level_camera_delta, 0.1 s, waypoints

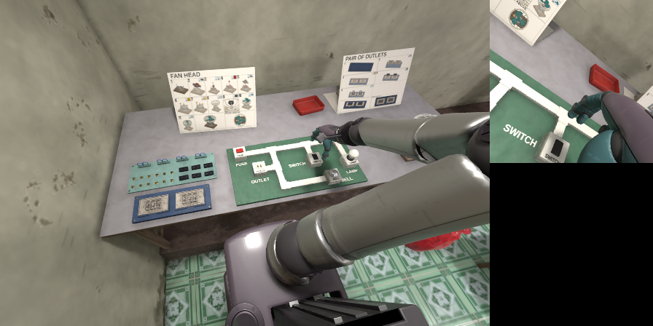R 293 596 467, 0 100 0, -16 0 99, 80, tips 15 -1 125, 23 94 126, 6 95 125, -10 40 66, -21 39 59. Base. Camera 1607, 0 83 55, 100 0 0

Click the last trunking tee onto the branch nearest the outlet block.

R552497493500496501499t500500500i500500500m500500500r500499500l500500499 B500500500
